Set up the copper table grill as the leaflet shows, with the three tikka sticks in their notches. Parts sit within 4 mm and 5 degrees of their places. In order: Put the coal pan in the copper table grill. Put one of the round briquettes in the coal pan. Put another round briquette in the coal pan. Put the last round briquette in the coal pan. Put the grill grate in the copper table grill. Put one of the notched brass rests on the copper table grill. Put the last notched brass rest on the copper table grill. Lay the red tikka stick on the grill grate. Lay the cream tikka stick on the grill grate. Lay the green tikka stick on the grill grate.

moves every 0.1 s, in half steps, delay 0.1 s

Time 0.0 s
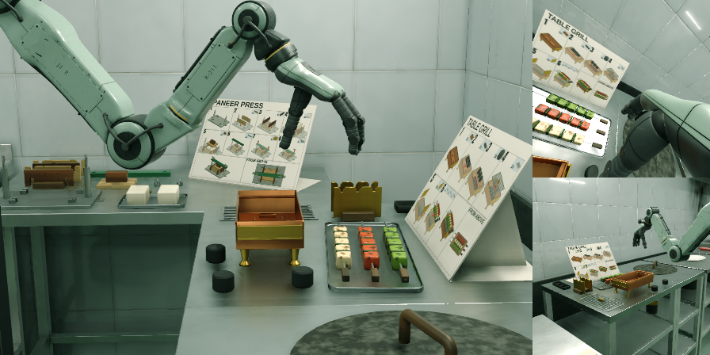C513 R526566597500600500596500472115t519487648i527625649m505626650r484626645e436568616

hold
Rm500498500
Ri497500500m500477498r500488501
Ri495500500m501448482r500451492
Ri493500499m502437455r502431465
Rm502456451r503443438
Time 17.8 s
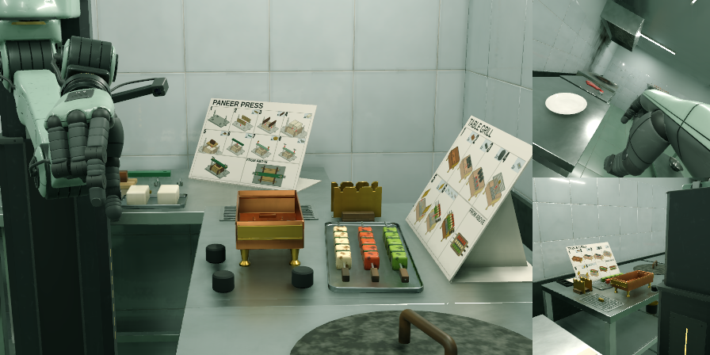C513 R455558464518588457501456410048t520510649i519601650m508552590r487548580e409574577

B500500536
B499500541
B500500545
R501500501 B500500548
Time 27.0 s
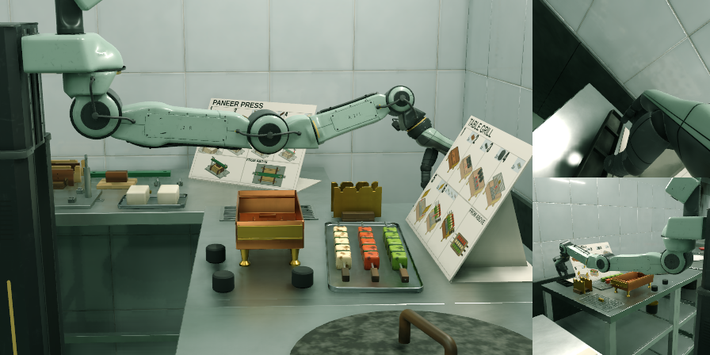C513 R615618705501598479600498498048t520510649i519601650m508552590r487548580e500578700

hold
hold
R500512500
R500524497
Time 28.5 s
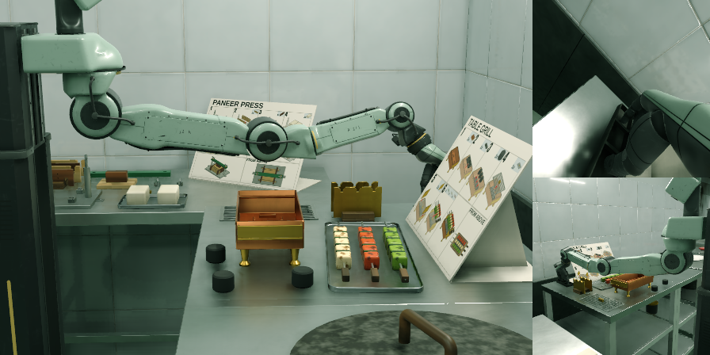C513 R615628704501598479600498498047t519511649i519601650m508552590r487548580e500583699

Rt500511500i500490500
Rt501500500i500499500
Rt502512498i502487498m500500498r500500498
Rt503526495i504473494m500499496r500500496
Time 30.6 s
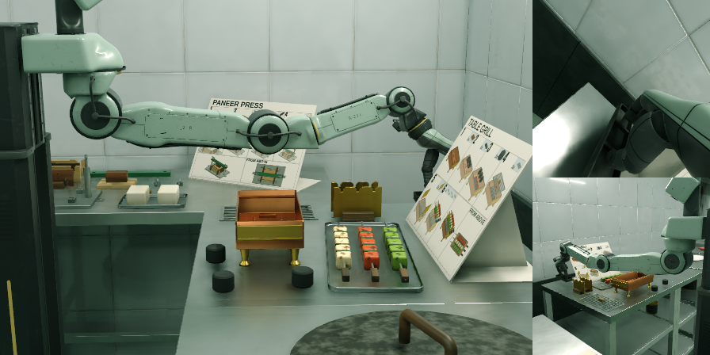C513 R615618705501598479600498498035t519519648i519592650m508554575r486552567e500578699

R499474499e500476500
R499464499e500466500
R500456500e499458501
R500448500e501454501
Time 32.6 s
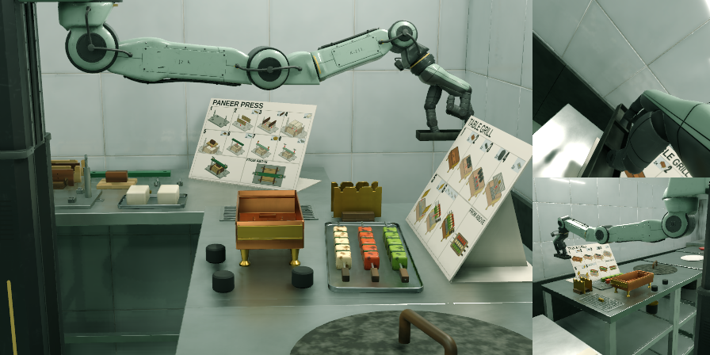C513 R615577704502598479600498498035t519519648i520592650m508554575r486552567e501539699

R500462500e500462500
R499466499e500466500
R499460499e500462500
R500456500e500456500
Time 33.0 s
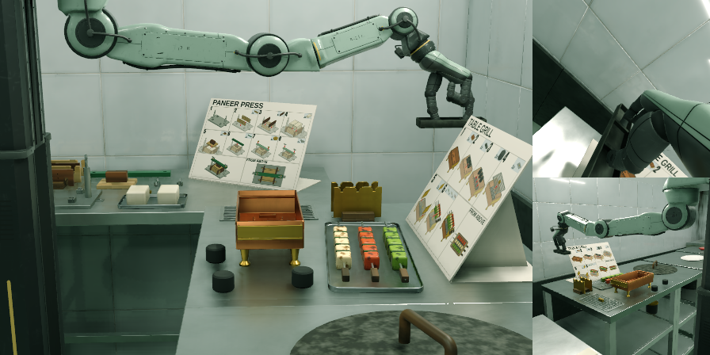C513 R615570705501598479600498498035t519519648i520592650m508554575r486552567e501531699

R500458500e500458500
R499466501e500466500
R500476500e499472501
R500486500e499484501
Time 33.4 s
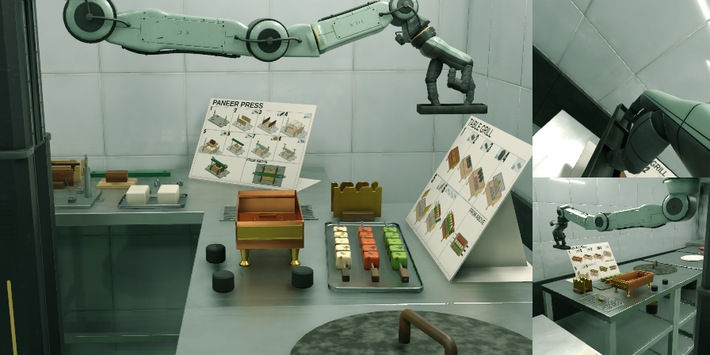C513 R615561705502598479600498498035t519519648i520592650m508554575r486552567e501522699

Re499494499
hold
hold
hold
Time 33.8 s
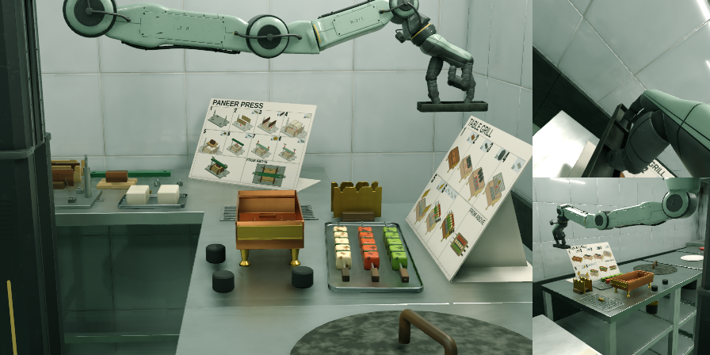C513 R615561705502598479600498498035t519519648i520592650m508554575r486552567e500520699

hold
B498500500
B490500500
B479500500
B469500500
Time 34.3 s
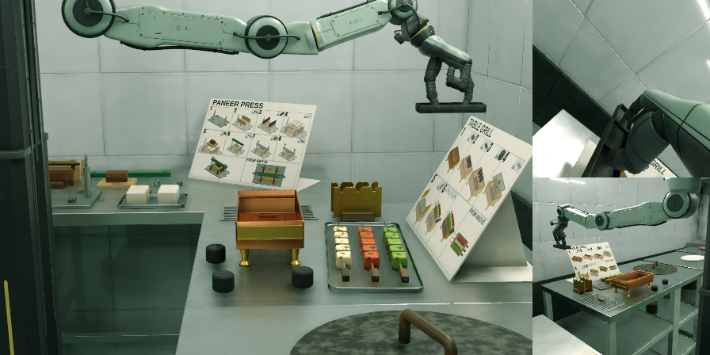C513 R613562704501598479600499498035t519519648i520592650m508554575r486552567e499520699

B460500501
R492492500 B452500501
B447500501
B444500501
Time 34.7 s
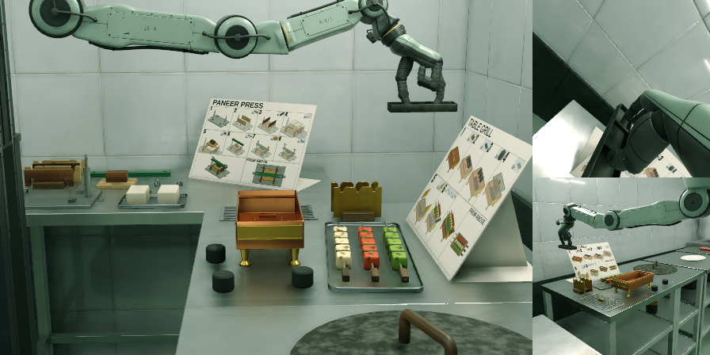C513 R593561704501598479600498498035t519519648i520592650m508554575r486552567e482520698

B443500500
B443500500
B446500501
B452500501
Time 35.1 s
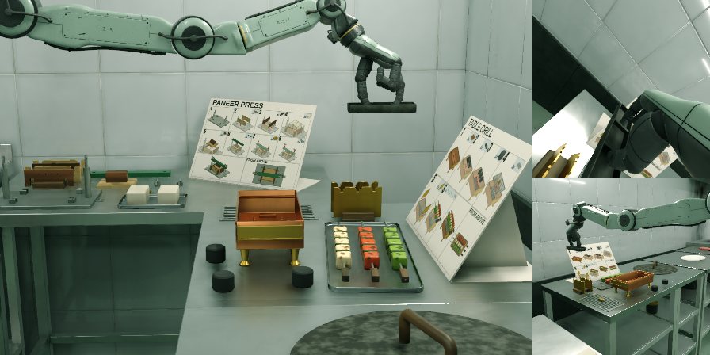C513 R568561703502598479600498498035t519519648i520592650m508554575r486552567e457521697

R503500500 B459500500
B467500500
B477500500
B487500500
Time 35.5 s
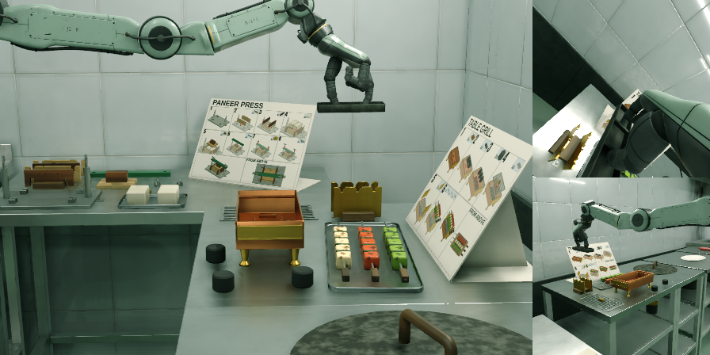C513 R551560702502598479600498498035t519519648i520592650m508554575r486552567e438521697

hold
hold
hold
hold
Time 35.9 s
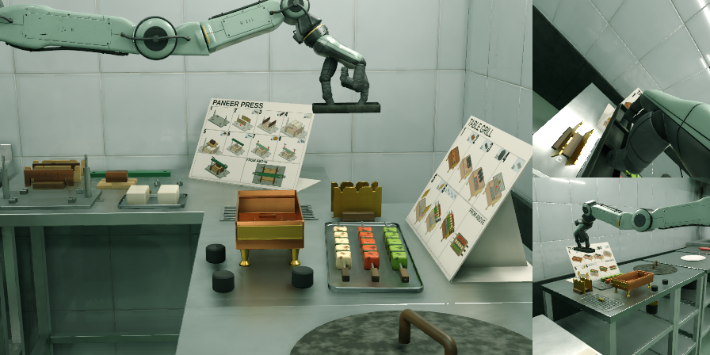C513 R550561702502598479600498498035t519519648i520592650m508554575r486552567e435521696

hold
R492500492500494500500
R484510482500486500500
R479520470500478500500
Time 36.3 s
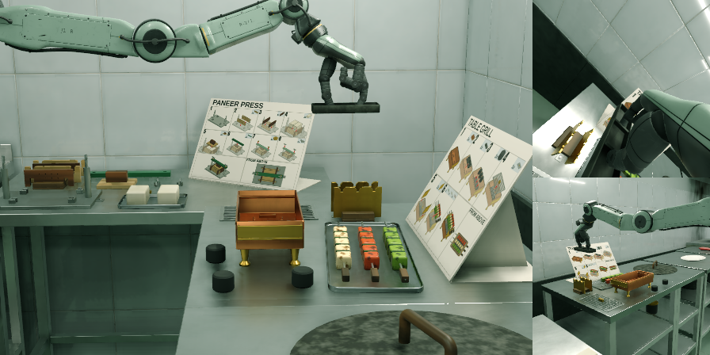C513 R548561701502598479600498502035t519519648i520592650m508554575r486552567e435522696

R472522463500472500500
R462524456501468501500
R459524453501466501500
R459526450501464501500
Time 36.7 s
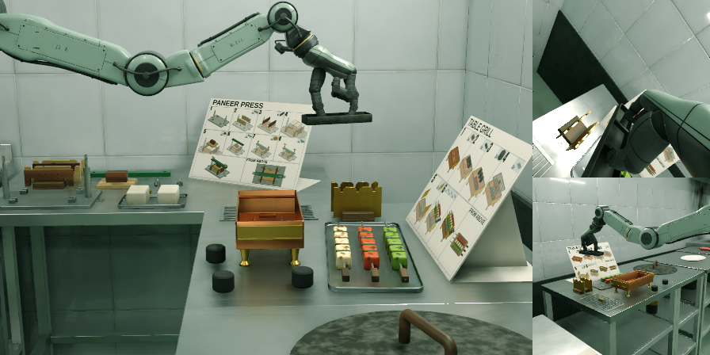C513 R542567693507598480597498523035t519519648i520592650m508554575r486552567e431541688

R462528450500462503500
R462530450500462503500
R459528450501462501500
R459528450501462501500
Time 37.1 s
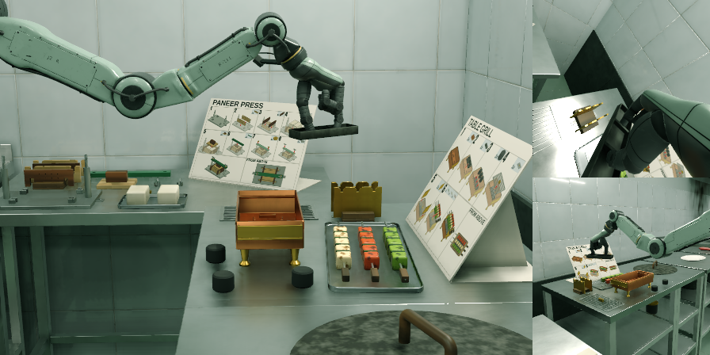C513 R533573682512598482587498550035t519519648i520592650m508554575r486552567e426552678

R460528449501464501500
R460528449500464503500
R462528450500462503500
R462526450501462501500
